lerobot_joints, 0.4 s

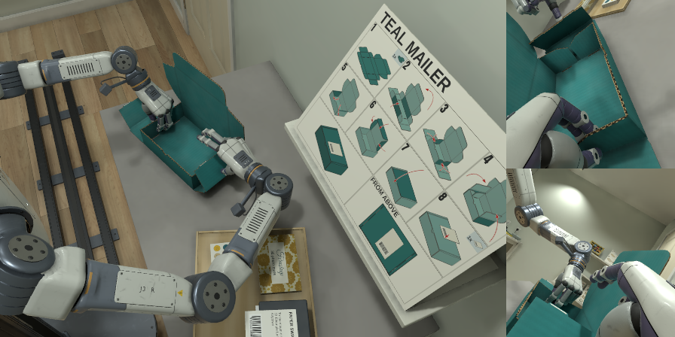R joints 44 31 -51 63 142 -71 -98, 560 -74 121, -3 77 -64, -3 64 77, 96, tips 15 -9 123, 24 106 124, 6 106 125, -10 40 66, -21 39 59. L joints 40 39 -47 83 85 -69 -53, 540 173 29, -6 -3 -100, -23 97 -2, 0, tips 14 -40 123, 24 -51 124, 6 -54 125, -10 -43 55, -22 -42 51. Torso joints 747. Base. Camera 170 -659 1096, 37 41 -83, 74 -67 0
{"right_j1.pos": 44.3, "right_j2.pos": 31.3, "right_j3.pos": -51.2, "right_j4.pos": 63.2, "right_j5.pos": 141.8, "right_j6.pos": -71.1, "right_j7.pos": -97.9, "right_grip.pos": 100, "right_thumb_x.pos": 14.6, "right_thumb_y.pos": -9.5, "right_thumb_z.pos": 123.1, "right_index_x.pos": 23.5, "right_index_y.pos": 105.9, "right_index_z.pos": 124.0, "right_middle_x.pos": 6.3, "right_middle_y.pos": 106.4, "right_middle_z.pos": 125.3, "right_ring_x.pos": -9.7, "right_ring_y.pos": 40.2, "right_ring_z.pos": 66.0, "right_little_x.pos": -21.3, "right_little_y.pos": 39.2, "right_little_z.pos": 59.1, "left_j1.pos": 40.3, "left_j2.pos": 38.9, "left_j3.pos": -47.3, "left_j4.pos": 82.7, "left_j5.pos": 85.0, "left_j6.pos": -68.5, "left_j7.pos": -52.5, "left_grip.pos": 0, "left_thumb_x.pos": 13.7, "left_thumb_y.pos": -40.3, "left_thumb_z.pos": 123.5, "left_index_x.pos": 23.6, "left_index_y.pos": -51.3, "left_index_z.pos": 124.3, "left_middle_x.pos": 5.5, "left_middle_y.pos": -54.4, "left_middle_z.pos": 125.1, "left_ring_x.pos": -10.0, "left_ring_y.pos": -43.4, "left_ring_z.pos": 55.5, "left_little_x.pos": -21.6, "left_little_y.pos": -41.7, "left_little_z.pos": 50.7, "t1.pos": 747.3, "forward.pos": 0.0, "left.pos": 0.0, "turn_left.pos": 0.0}

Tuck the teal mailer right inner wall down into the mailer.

{"right_j1.pos": 43.8, "right_j2.pos": 29.3, "right_j3.pos": -50.1, "right_j4.pos": 64.7, "right_j5.pos": 142.3, "right_j6.pos": -69.4, "right_j7.pos": -96.9, "right_grip.pos": 100, "right_thumb_x.pos": 15.3, "right_thumb_y.pos": -7.4, "right_thumb_z.pos": 123.5, "right_index_x.pos": 23.1, "right_index_y.pos": 106.0, "right_index_z.pos": 124.4, "right_middle_x.pos": 6.1, "right_middle_y.pos": 106.6, "right_middle_z.pos": 124.6, "right_ring_x.pos": -9.7, "right_ring_y.pos": 40.2, "right_ring_z.pos": 65.8, "right_little_x.pos": -21.1, "right_little_y.pos": 39.3, "right_little_z.pos": 59.1, "left_j1.pos": 40.1, "left_j2.pos": 38.3, "left_j3.pos": -47.7, "left_j4.pos": 81.0, "left_j5.pos": 85.1, "left_j6.pos": -68.8, "left_j7.pos": -53.2, "left_grip.pos": 0, "left_thumb_x.pos": 17.2, "left_thumb_y.pos": -61.0, "left_thumb_z.pos": 114.5, "left_index_x.pos": 21.5, "left_index_y.pos": -43.0, "left_index_z.pos": 120.8, "left_middle_x.pos": 5.6, "left_middle_y.pos": -44.6, "left_middle_z.pos": 119.9, "left_ring_x.pos": -10.1, "left_ring_y.pos": -43.5, "left_ring_z.pos": 55.3, "left_little_x.pos": -21.4, "left_little_y.pos": -41.8, "left_little_z.pos": 51.3, "t1.pos": 746.7, "forward.pos": 0.0, "left.pos": -0.1, "turn_left.pos": 0.0}
